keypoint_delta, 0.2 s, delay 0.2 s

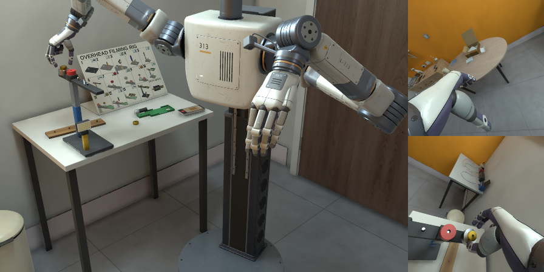R -571 514 1701, 0 100 0, -92 0 -40, 42, tips 15 19 125, 24 76 126, 6 76 125, -10 40 66, -21 39 59. L 125 407 816, 0 100 0, 53 0 84, 96, tips 15 12 123, 21 -106 124, 4 -106 125, -13 -107 122, -28 -104 102. Base. Camera 841, 0 45 90, 100 0 0

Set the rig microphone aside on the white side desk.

R500465500504499502496499498t500499500i500500500m500500500r500500499l501500500 L500500500 B500500500
